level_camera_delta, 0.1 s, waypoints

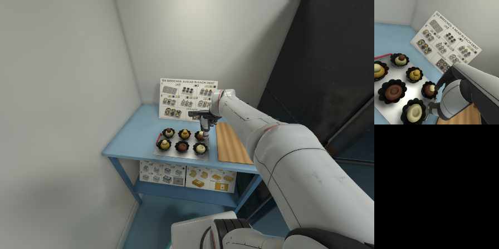R 93 470 514, -1 100 -1, -8 1 100, 24, tips 21 34 177, 22 98 178, 9 62 106, -14 57 94, -31 55 84. Base. Head -10 39. Camera 1441, 0 63 78, 100 0 0

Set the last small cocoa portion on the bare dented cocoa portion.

R575503507500506499499t501500500i500500500m500500500r500500500l501501499
